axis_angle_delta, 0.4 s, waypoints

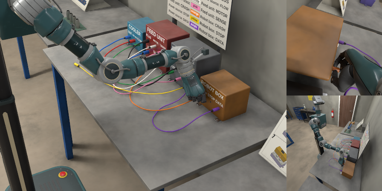R 661 -331 39, 36 21 -91, -12 -96 -26, 0, tips 14 36 106, 19 57 108, 6 46 62, -10 44 56, -22 42 51. Base. Camera -197 -1412 989, 39 73 -57, 88 -48 0

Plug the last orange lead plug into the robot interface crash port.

position: 0.6 0.3 0.5; rotation: 0.22 -0.83 -0.51 0.4; gripper: 0.0; thumb: 0.6 2.3 -1.6; index: 0.5 -2.3 -1.8; middle: 0.0 0.0 0.0; ring: 0.0 0.0 0.0; little: 0.0 0.0 0.0
base: 0.0 0.0 0.0
